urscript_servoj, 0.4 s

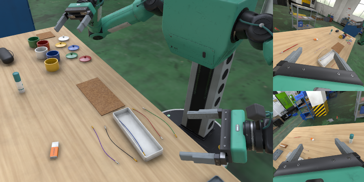R joints 29 54 2 138 -123 77 38, 538 -303 1081, 86 31 -40, 25 -95 -19, 110. L joints 38 60 -20 102 -62 60 -38, 617 304 1020, 39 -86 -32, -88 -45 13, 110. Torso joints 533. Camera 981 473 1435, -58 -55 -60, -69 72 1
servoj([0.5098, 0.9477, 0.0281, 2.4005, -2.1411, 1.3491, 0.6639]) # right
rq_move(0) # right
servoj([0.6619, 1.0501, -0.3514, 1.7750, -1.0799, 1.0534, -0.6710]) # left
rq_move(0) # left
set_torso([0.533])

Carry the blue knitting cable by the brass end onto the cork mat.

servoj([0.4933, 0.9448, 0.0333, 2.4051, -2.1481, 1.3440, 0.6614]) # right
servoj([0.6489, 1.0500, -0.3469, 1.7767, -1.0797, 1.0502, -0.6782]) # left
set_torso([0.545])
